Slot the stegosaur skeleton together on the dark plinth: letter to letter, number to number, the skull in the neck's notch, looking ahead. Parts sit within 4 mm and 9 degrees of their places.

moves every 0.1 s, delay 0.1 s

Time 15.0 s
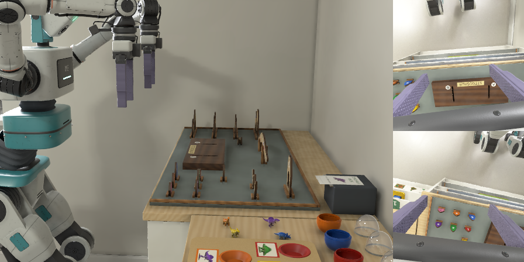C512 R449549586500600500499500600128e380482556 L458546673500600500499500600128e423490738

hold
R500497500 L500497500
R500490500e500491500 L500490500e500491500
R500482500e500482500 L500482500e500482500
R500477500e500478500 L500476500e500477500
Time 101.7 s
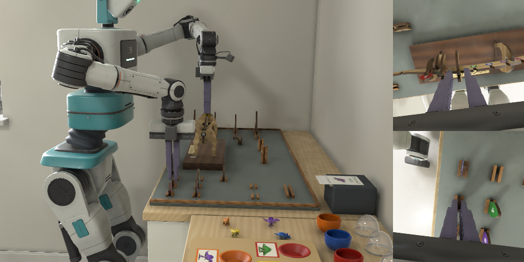C512 R483605589501600509600500492005e424520538 L509572690500600500493500400024e492494763

R502465509e505488501 L499485505500501500500e494491504
R504458516 L498490512500503500500
R506457525 L497495524500508500500
R507460532 L496498534500512500500
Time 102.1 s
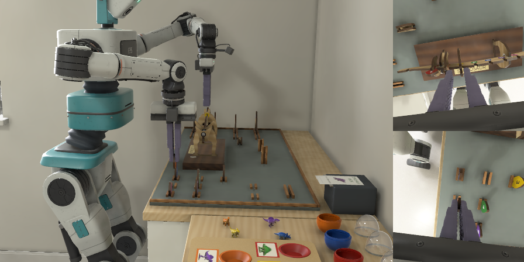C512 R484590593501600509600500492005e426516539 L509566693500600500491500400024e489491766

R509464538 L496499541500516500500
R511468542500499500500 L495500544501518500500
R511473544 L495502544501518500500
R512477546e540480526 L495504542500519500500
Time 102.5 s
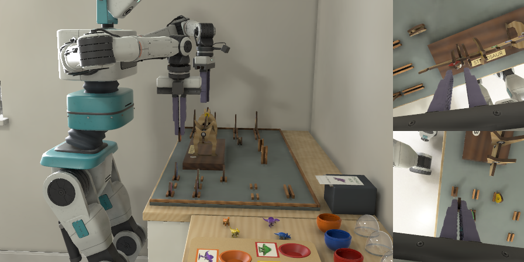C512 R488574609501600508600500493005e441510544 L507565710500600500469500405024e481495781

R512480548 L495504541500519500500
R512482549 L495504540501519500500
R513485550 L496504539501519500500e472512524
R513487551 L496505538501519500500
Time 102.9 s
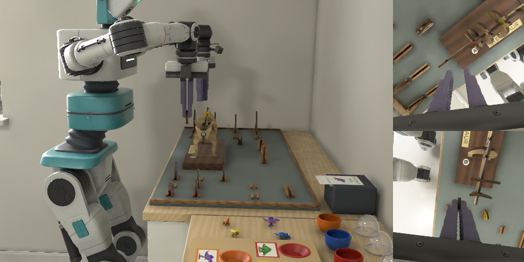C512 R493565630500600508600500493005e458502557 L505567728501600499443500418024e469502795

R513490551 L495505538501519500500
R513491551 L495506539501519500500
R513493551e523490546 L496505538500519500500
R513495551e519491546 L496506538500519500500
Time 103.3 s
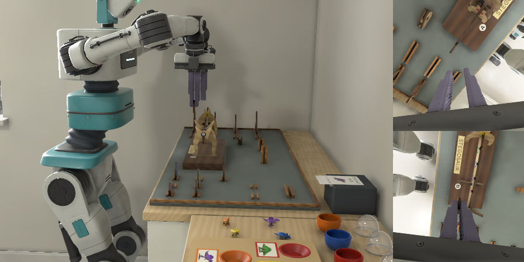C512 R498560652500600508600500493005e472497576 L503569745501600500422500437024e456509804

R513497552 L496506539501519500500
R513498552 L495507539501519500500
R513501551 L495508540501519500500
R513504551 L496509540501519500500
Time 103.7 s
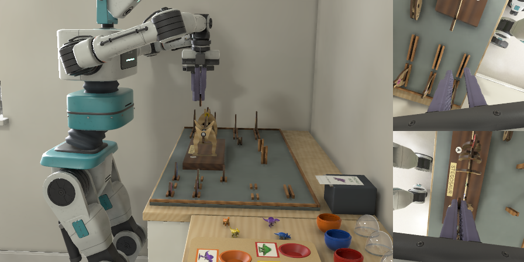C512 R504558675500600508600501493005e480494598 L501572762500600499408500462024e443516809

R512507546 L496511542501519500500
R511510538 L495513543501519500500
R508511527 L495514540500517500500e477513501
R505511516 L495516535500515500500e482512500
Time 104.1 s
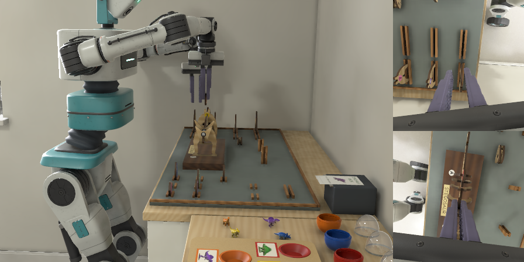C512 R509561695500600508600501493005e483497619 L499577780500600500401500489024e431522811

R503509507 L497516526501511500500
L498514516501506500500
R500501500 L500509507501503500500
L500504502
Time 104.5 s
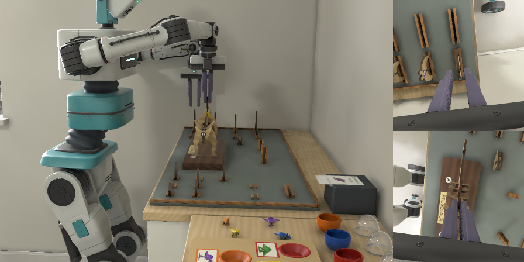C512 R510564699501600509600500493005e483499623 L497583792500600499400500506024e425525811

L500501500
hold
hold
R500502500500499500500 L500505500
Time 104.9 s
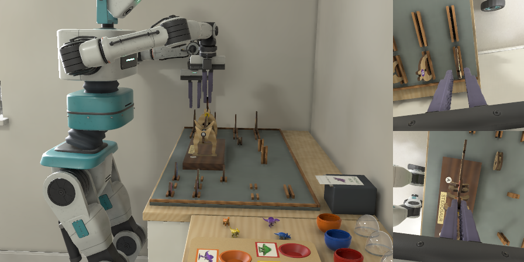C512 R510564699501600509600500493005e483499623 L497584792500600500400500507024e425525811

R500505500 L500511499
R500507500 L500515499
R500507500 L500514500
R500507500 L500511500
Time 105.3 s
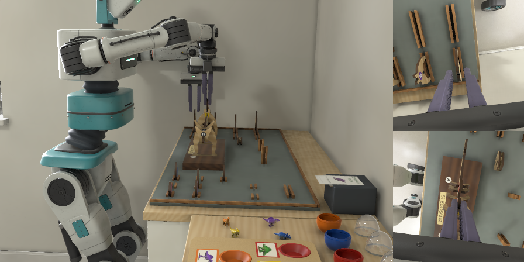C512 R510566699501600509600500494005e483500623 L497589792500600500400500507024e424525811

R500508500 L500507500
R500510500
R500511499
R500508499
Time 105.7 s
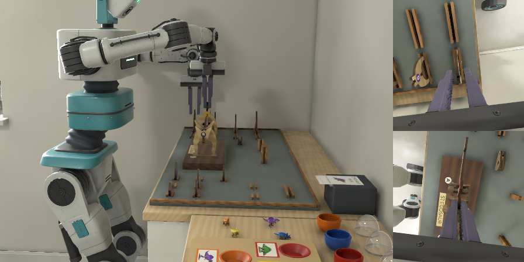C512 R510570699501600509600500494005e484502623 L497592792500600500400500507024e424525811

hold
R501502500
R501501500
hold
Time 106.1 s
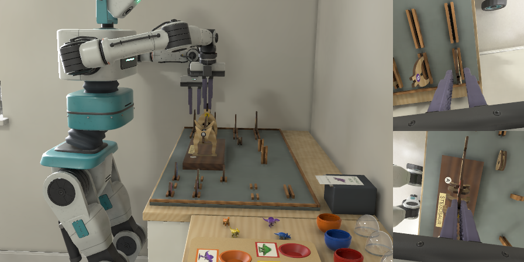C512 R510571699500600509600500494005e484502623 L497592792500600500400500507024e424525811

hold
R500501500500500500519 L500500500500500500476
hold
hold
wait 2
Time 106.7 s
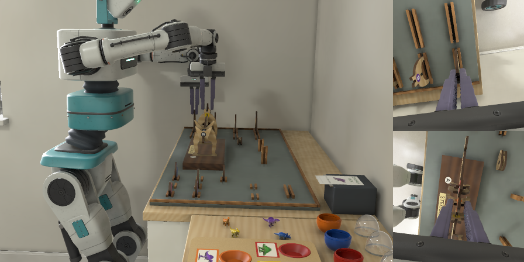C512 R510571699500600509600500494024e484502623 L497592792500600500400500507006e424525811

hold
R500496500 L500497500
R500490500 L500491500
R501485497 L501483498500498500500
R501482493 L501475493500495500500
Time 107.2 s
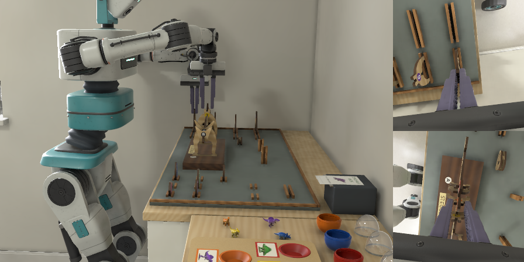C512 R510569699500600509600500494024e483501623 L497590792500600500400500507006e424525811

R502482484 L502468484500491500500
R503485473 L502464475500488500500
R504488461499500500500 L503464467500486501500
R506490453 L504466462500485501500
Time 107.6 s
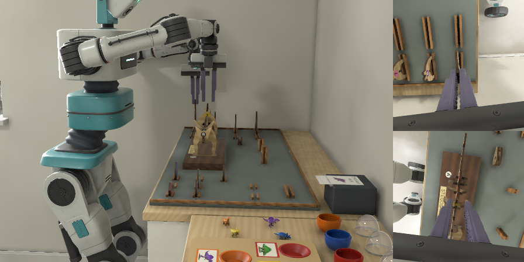C512 R511561690501600509600500494024e483497612 L498575784501600500400501491006e431522811

R506494449499500501500 L505469458500484500500
R506498448498500501500 L505471456499483500500
R506501448e491498462 L505473456499482500500
R506503448498500500500 L505475455499481500500e531476490
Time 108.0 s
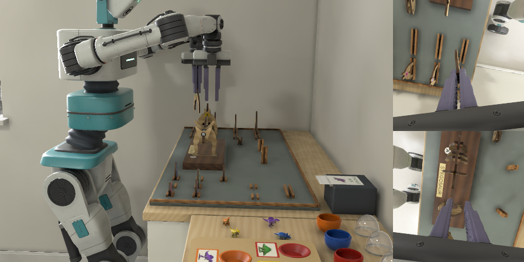C512 R513559671500600507600500494024e481496598 L500563768500600501404501470006e441516809

R506505448498500500500 L504477455499481500500
R506507448498501500500 L505478455499481500500
R506511449498501501500 L505481454499481501500
R506514449498500501500 L505482453499482501500
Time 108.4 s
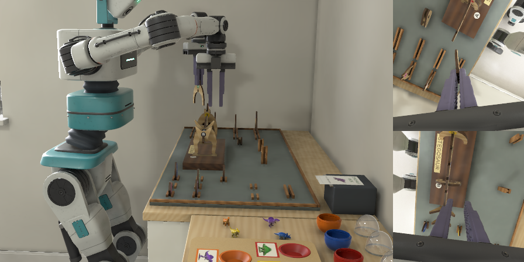C512 R516561648501600505600499493024e475498581 L502552748501600501416501445006e455505804

R506517450 L505484453500482500500
R506519452498500500500 L505486452500481499500e528473471
R505524454498500500500 L505488451499481500500e525473469
R505529457498500500500 L505491451499482500500e524476466
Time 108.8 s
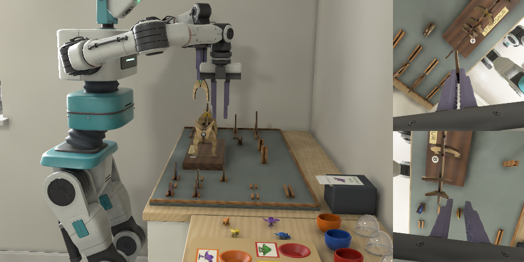C512 R519568626500600503600500493024e469503568 L504545728500600501435501424006e469494792

R505534463498500500500 L505494450499482500500e524479463
R504539469 L505498448499482499500e523481460
R503539477499500500500 L506504449499482499500e521485459
R502536485 L506512450500483500500e519490458
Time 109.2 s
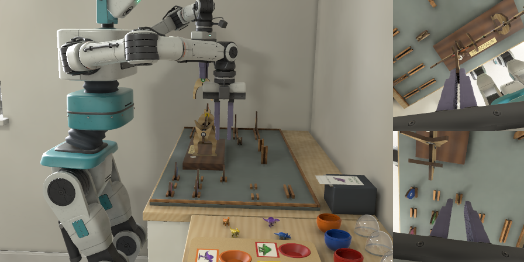C512 R521583610500600501600500494024e464510561 L506542705500600501458500409006e480484775

R501529493 L505521456499484500500
R500521497 L504530463499485500500
R500511499 L503534474499486500500
R500504500 L502534484499489499500
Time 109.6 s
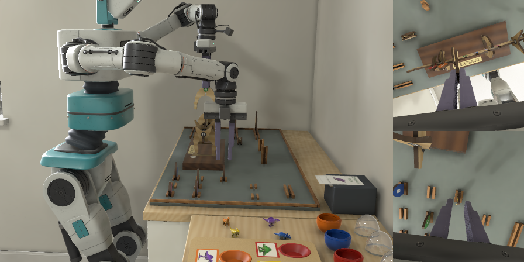C512 R521596605500600501600500494024e463516559 L508551686499600501481501402006e488482758

L501529493499493499500
R500500501499500500500 L500521498500496500500
L500513500500498500500
hold
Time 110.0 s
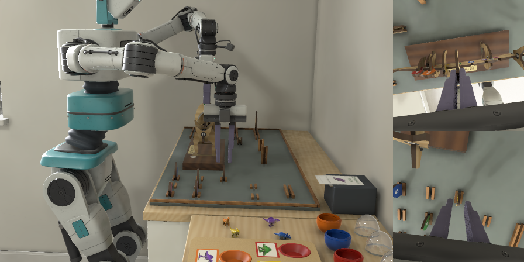C512 R521597605500600500600500494024e463516559 L509563681500600500494500400006e492486754

hold
hold
hold
R500505500 L500502500
R500511500 L501504500500501500500
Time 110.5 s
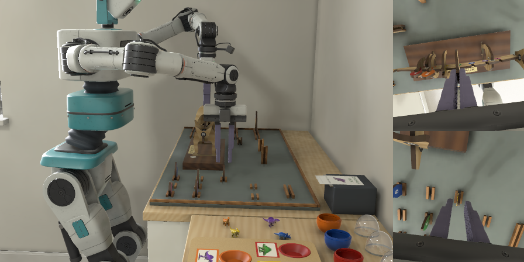C512 R521597605500600500600500494024e464516560 L509565681500600500494500400006e492486754

R500516500 L500506500
R500516500 L500507500
R500514500 L500510500
R501511500 L500512500
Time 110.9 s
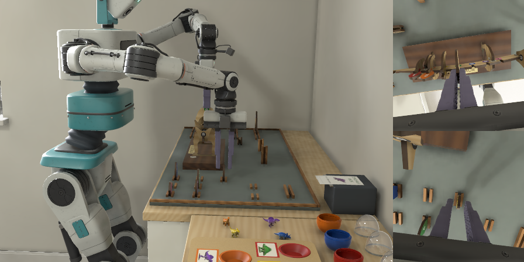C512 R521603605499600500600501494024e464519560 L509567681500600500493500400006e493487754

R500507500 L500514500
R500504500 L499514500
L499510500
hold
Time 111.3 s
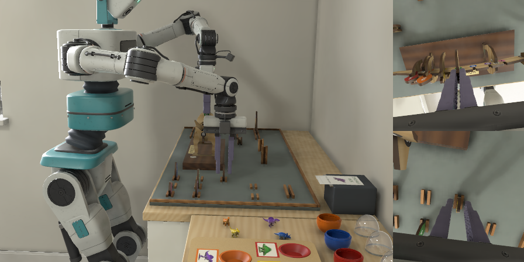C512 R521606605500600500600500494024e464520560 L509572681500600500493500400006e494489753

L500502500
L500501500
L500500500
R500500500
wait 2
R500500500500501500476 L500500500500500500518
hold
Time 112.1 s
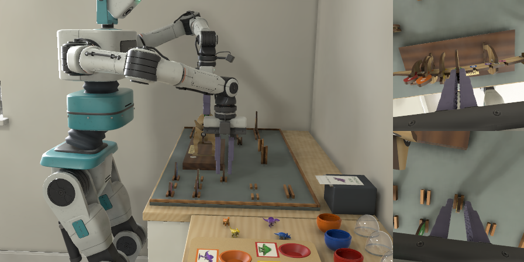C512 R521606605500600500600500494024e464520560 L509572681500600500493500400006e494490753

hold
hold
hold
hold
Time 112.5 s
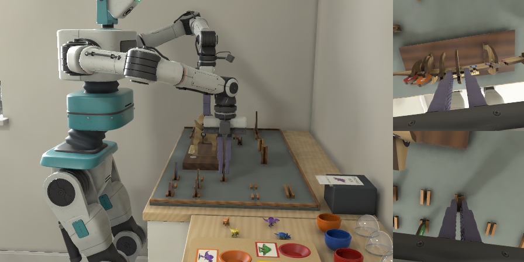C512 R521606605500600500600500493005e464520560 L509572681500600500493500400024e494490753

R500497500 L500497500
R500491500 L500491500
R501482502e500489499 L500484501
R501474506e501486502 L500479501
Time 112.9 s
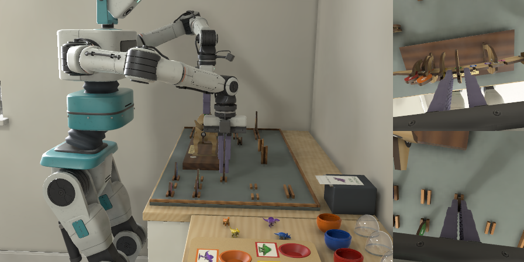C512 R521604605500600500600500493005e464518560 L509570681500600500493500400024e493488754

R503468514e505485506 L504480506500502500500
R504463523e509485511 L508485516501505501500
R507460530e513482517 L515490527501509501500
R508463536e516482523 L520494536502513502500
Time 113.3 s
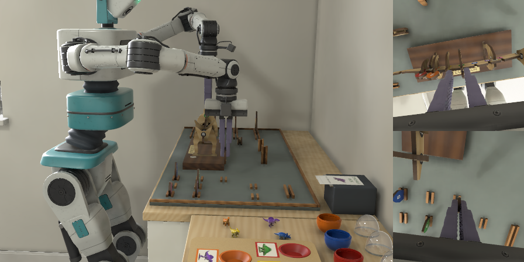C512 R523591611500600500600500493005e466513563 L510563685500600501490501401024e491486756

R507467540e517482527 L524498543503516502500
R506469542e516485528 L525500546503518502500
R504471543e515486530 L525502546503519502500
R502473545 L524504544503519502500
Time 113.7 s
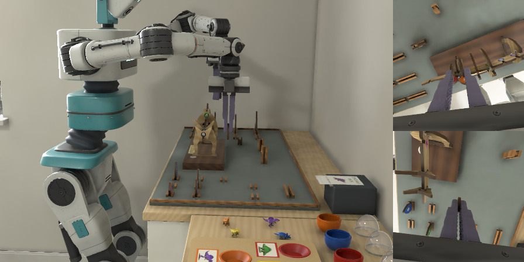C512 R526576628500600500600500493005e474506574 L520561702497600504467503406024e489490767

R499475546 L524505543503519502500
R496477547501499499500 L524505542503519502500e495506512
R493479547501499499500 L523506541503519502500e496504509
R489482547 L523505540503519502500
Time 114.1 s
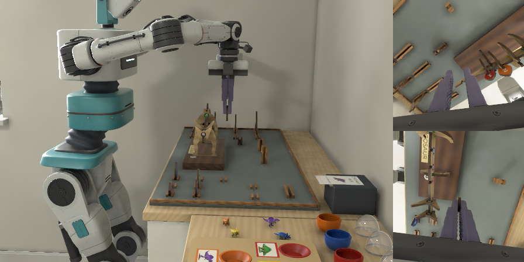C512 R525564648500600500600500493005e479500589 L531563721495600509442504419024e486494774

R486484548 L523506541503519502500
R484487548 L523507540503519501500
R481490548 L522508540503519501500
R480494546 L522508540503519502500
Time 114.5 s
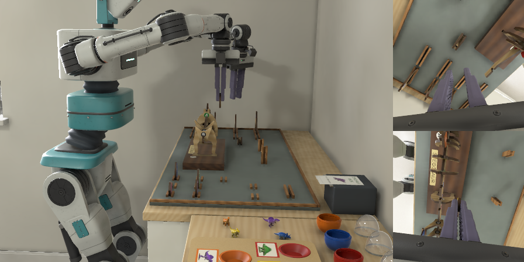C512 R519557669500600500600500494005e482496604 L541566739495599514421505439024e485497777

R481500541 L523508541503519502500
R484508534 L524510541503519502500
R488512524 L524511542503519501500
R494514512 L525512543503519501500
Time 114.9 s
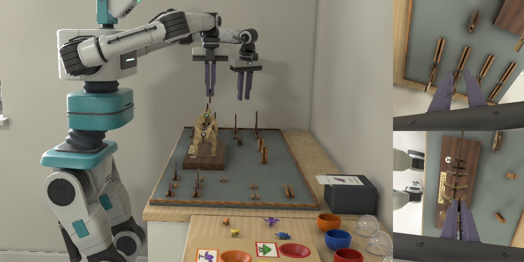C512 R511557687500600500600500494005e482495618 L551569757496598519407503463024e486501778

R498510504 L525513544504519502500
R500505501 L526516543504519502500
L524517539503517501500
L520518533502514501500
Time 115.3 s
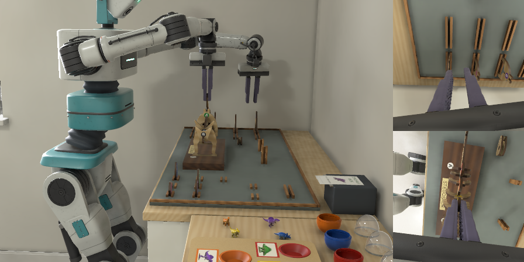C512 R509561690500600500600500494005e482497620 L561576776499597524400501491024e489506776

L515517523501510500500
L510515513501506500500
L505510505
L502504501
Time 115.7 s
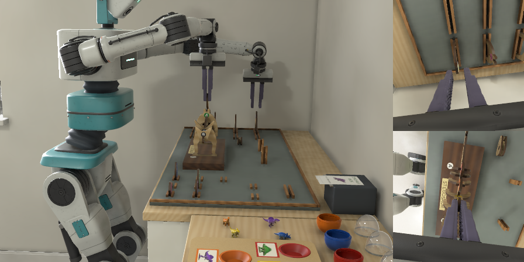C512 R509561690500600500600500494005e482497620 L568583787501597525400499506024e492512771

hold
hold
R500502500 L501506499
R500505500 L501512499501500499500
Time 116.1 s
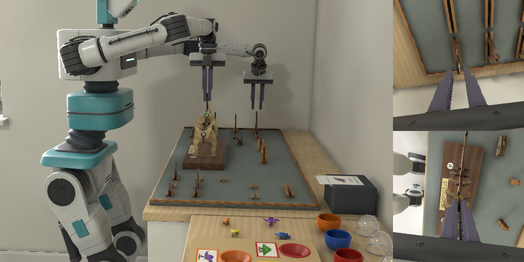C512 R509561690500600500600500494005e482497620 L568584788501597526400500507024e492512771

R500507500 L500515499
R500507500 L500514500
R500508500 L500511500
R500509500 L500507499
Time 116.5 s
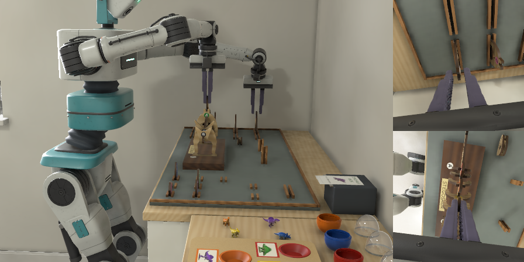C512 R509564690500600500600500494005e483498620 L568590788502596527400500507024e492515771

R500510499 L500503500
R499511500
R500508500
R500505500
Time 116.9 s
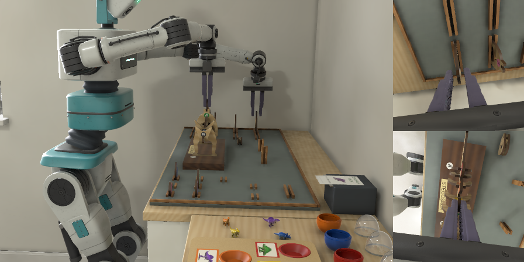C512 R509567690500600500600500493005e483499620 L568592788502596527400501507024e492516771

R500502500
R500501500
hold
hold
R500501500500500500519 L500500500500500500476
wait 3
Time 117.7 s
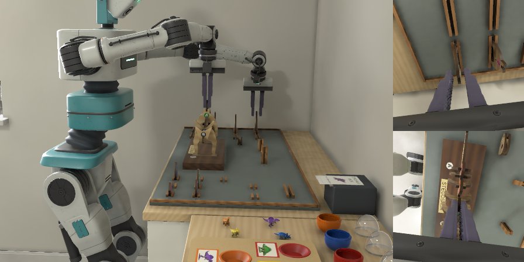C512 R509568690500600500600500493005e483500620 L568592787502596526400500507024e492516771

hold
hold
R500498500 L500499500
R500493500 L500494500
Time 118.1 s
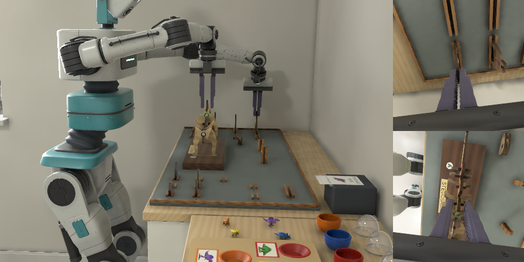C512 R509568690500600500600500493024e483500620 L568592787502596526400500507006e492516771

R500487500 L500487499
R499481500 L496478495500497500500
R499479499 L492472490500494500500e496481504
R499483496 L485468482500490500500
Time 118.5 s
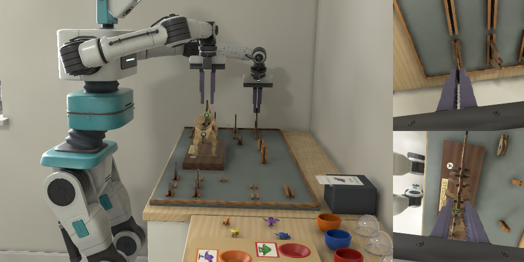C512 R509563690500600500600500494024e483497620 L568586786502596526400501505006e492513772

R500489491 L478466474499488501500
R499495481 L473467469499486501500
R498500471 L471470466500485501500
R497504460e498498461 L471473463500485501500
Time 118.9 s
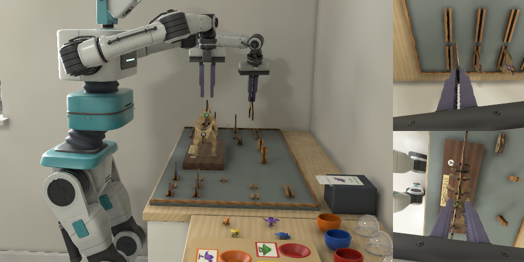C512 R509557684500600500600500494024e482495612 L558570775497597526401501485006e487501777

R496506452e495499454 L471474462499484501500
R495508448 L470476461499483501500
R495510447 L470477460499483501500
R496511447 L471479459500483501500
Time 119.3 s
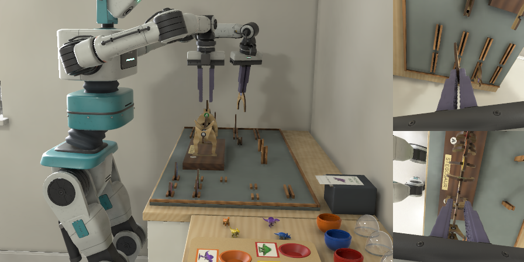C512 R507560666501600501600499493024e480495596 L546560760492597525406501465006e485497777

R496511448 L472480458500483501500
R496513448 L473481456499482501500e500482488
R496514448 L473481455499482500500e499476484
R496515448 L474483455500482500500e501480483
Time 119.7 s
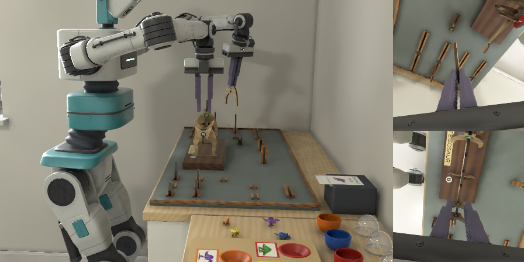C512 R506565643501600501600499493024e473499575 L534551742485597522419501442006e485491774

R496515449 L476485454500482501500e503486482
R496517450 L478487453499482501500
R496519449 L479488452499483501500
R496520450e470511473 L480490450499483500500
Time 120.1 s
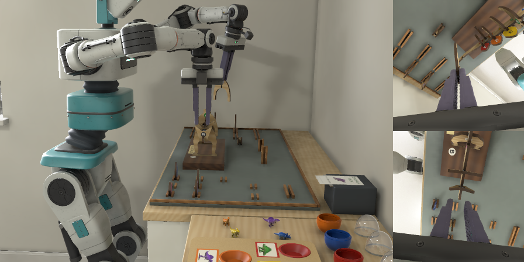C512 R504573618500600501600500494024e457506555 L522544720479597516440501420006e487482763

R496522452e471511477 L481493449500483500500
R496525454e473512481 L483497449500483500500
R497528457 L485501449499484500500
R498528466 L486508450499484500500
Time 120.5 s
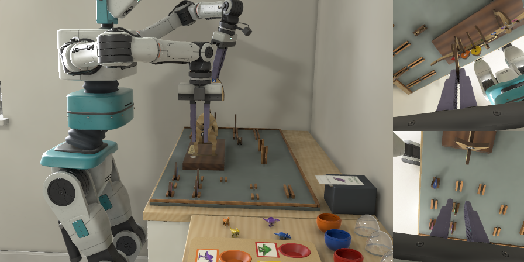C512 R502582600500600501600500494024e447510548 L515542700477596512458501409006e488479754

R498527476 L487516452499485500500e506499471
R499522486 L490525458499486500500
R500516494 L493533466499487500500
R500508499 L495535478500489500500e510517490
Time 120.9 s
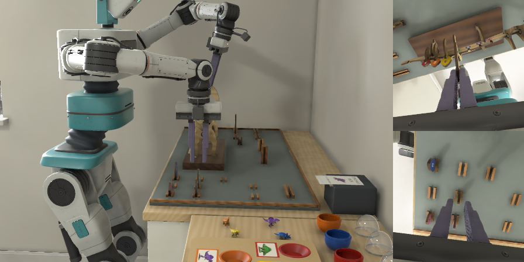C512 R501593588500600501600500494024e441515544 L510548679475597506480501402006e491479742

R500502500 L498532487500491500500e509516497
L499525494499495500500e505510500
L500517498499498499500e503506501
L500508500e501503501
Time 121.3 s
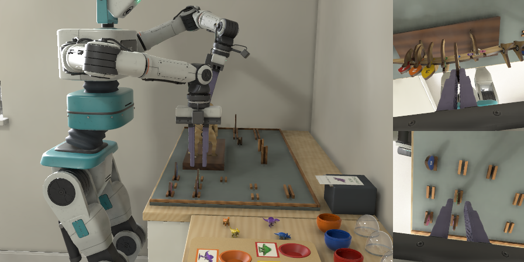C512 R501595588500600500600500493024e441515544 L508562672474596502493500400006e495485738

L500502500500500500500
hold
hold
R500505500 L500502501
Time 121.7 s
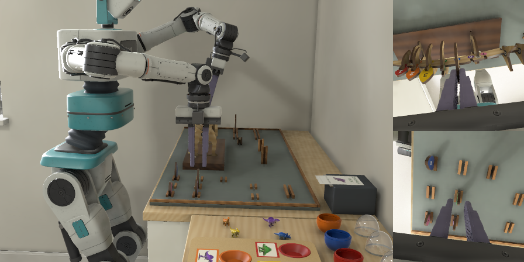C512 R501595588500600500600500493024e441516544 L508564672474597502494500400006e495486738

R500511501 L500505501501500501500
R500516501 L500507500
R500516500 L500507500
R499514500 L500509500
